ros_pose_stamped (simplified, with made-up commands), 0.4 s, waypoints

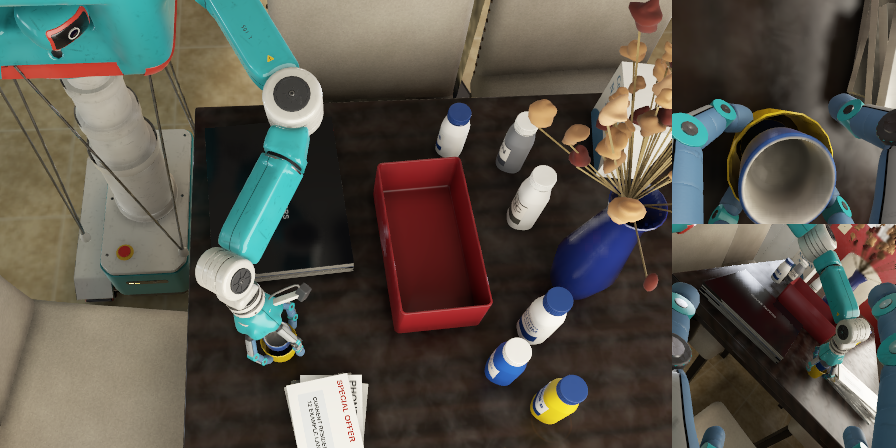R 455 -117 312, -28 93 -24, 96 26 -9, 126, tips 0 -73 123, 72 0 123, 0 72 123, -72 0 123. L 616 390 42, 24 34 -91, 54 74 41, 77, tips 0 45 123, 35 0 124, 0 -45 123, -35 0 124. Camera 970 441 1219, -44 5 -90, 6 100 2
right_pose: {position: {x: 0.4554, y: -0.1172, z: 0.3119}, orientation: {x: -0.500, y: -0.607, z: -0.345, w: 0.512}}
right_gripper: {position: 0.1261}
right_thumb: {thumb_x: 0.0000, thumb_y: -0.0725, thumb_z: 0.1232}
right_index: {index_x: 0.0724, index_y: 0.0000, index_z: 0.1233}
right_middle: {middle_x: 0.0000, middle_y: 0.0724, middle_z: 0.1233}
right_ring: {ring_x: -0.0724, ring_y: 0.0000, ring_z: 0.1233}
left_pose: {position: {x: 0.6163, y: 0.3901, z: 0.0424}, orientation: {x: 0.302, y: 0.930, z: 0.201, w: 0.063}}
left_gripper: {position: 0.0765}
left_thumb: {thumb_x: 0.0000, thumb_y: 0.0452, thumb_z: 0.1235}
left_index: {index_x: 0.0350, index_y: 0.0000, index_z: 0.1236}
left_middle: {middle_x: 0.0000, middle_y: -0.0447, middle_z: 0.1233}
left_ring: {ring_x: -0.0352, ring_y: 0.0000, ring_z: 0.1237}

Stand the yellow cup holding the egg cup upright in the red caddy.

right_pose: {position: {x: 0.4553, y: -0.1173, z: 0.3120}, orientation: {x: -0.500, y: -0.607, z: -0.345, w: 0.512}}
left_pose: {position: {x: 0.5956, y: 0.4287, z: 0.1314}, orientation: {x: 0.310, y: 0.927, z: 0.201, w: 0.065}}
left_gripper: {position: 0.0761}
left_thumb: {thumb_x: 0.0000, thumb_y: 0.0451, thumb_z: 0.1235}
left_index: {index_x: 0.0185, index_y: 0.0000, index_z: 0.1187}
left_middle: {middle_x: 0.0000, middle_y: -0.0449, middle_z: 0.1235}
left_ring: {ring_x: -0.0186, ring_y: 0.0000, ring_z: 0.1189}
